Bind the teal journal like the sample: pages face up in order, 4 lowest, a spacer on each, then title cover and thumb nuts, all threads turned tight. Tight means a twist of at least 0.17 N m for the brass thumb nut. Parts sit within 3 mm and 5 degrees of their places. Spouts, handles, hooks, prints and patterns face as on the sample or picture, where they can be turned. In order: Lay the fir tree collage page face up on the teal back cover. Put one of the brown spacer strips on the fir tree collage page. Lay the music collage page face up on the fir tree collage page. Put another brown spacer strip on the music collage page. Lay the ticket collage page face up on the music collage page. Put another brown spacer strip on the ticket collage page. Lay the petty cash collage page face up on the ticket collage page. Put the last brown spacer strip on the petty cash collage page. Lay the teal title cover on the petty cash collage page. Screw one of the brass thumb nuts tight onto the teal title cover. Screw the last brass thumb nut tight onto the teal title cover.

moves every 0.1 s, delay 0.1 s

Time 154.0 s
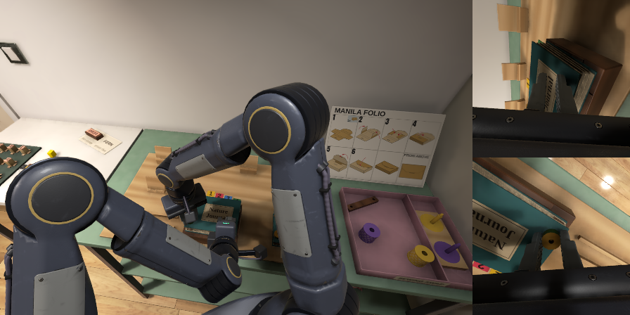C545 R466656340500600500412500453023e518545314 L496653337505556583497583444012e445559295

R500499499500511500500
R500499499500510500500
R500499499500510500500
R500499499500511500500
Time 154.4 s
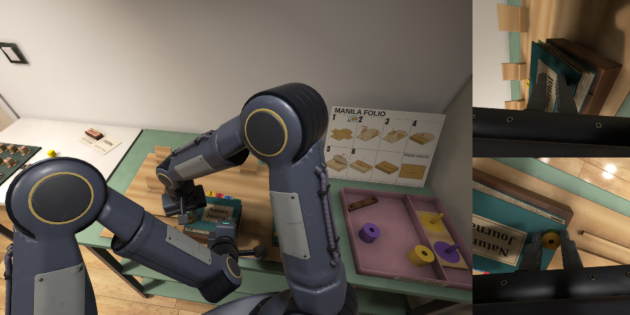C545 R466656340500600500405500470023e517544313 L496653337505556583497583444012e445559295

R500499499500517500500
R500499499500523500500
R500499499500527499500
R500500499501528499500
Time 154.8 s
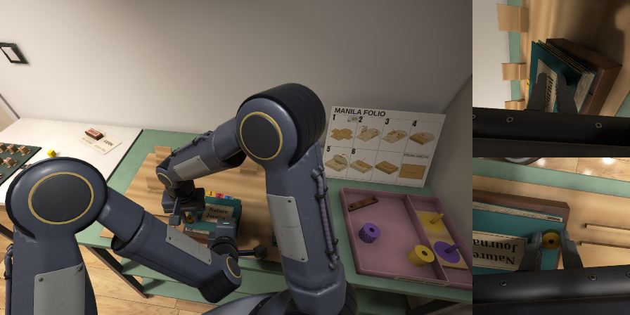C545 R466656340500600500400500496023e516544311 L496653337505556583497583444012e445559295

R500499499501529500500
R500499499500528500500
R500500499500528500500
R500499499500498500500 L500500499500500500500
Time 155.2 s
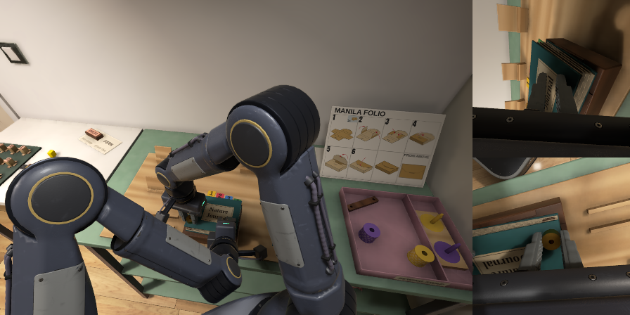C545 R466656340501600500406500534023e513543308 L496653337505556583497583444012e445559295

hold
L500500500
hold
hold
L500502499
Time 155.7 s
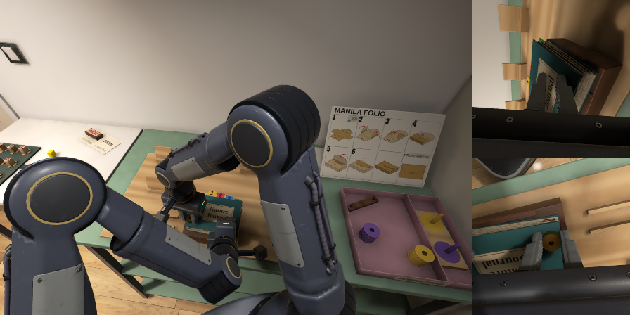C545 R466656340500600500404500529023e513543308 L496653337505556583497583444012e445559294

R500499499500502500500 L500503499
R500499499500511500500 L500504499
R500500499500519500500
R500500498500516500500
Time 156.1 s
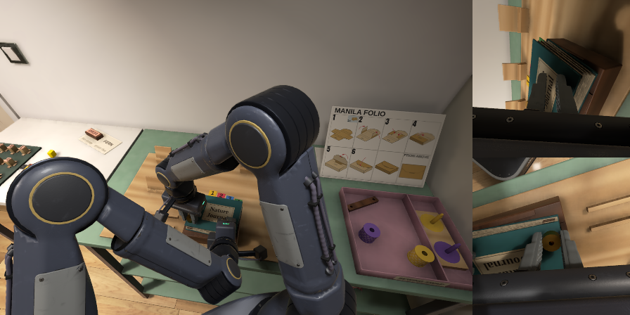C545 R466656340500600500407500536023e513543308 L496653337505555583497583445012e445559295

L500503500
hold
hold
R500499499500500500500
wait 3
R500499499500500500513
hold
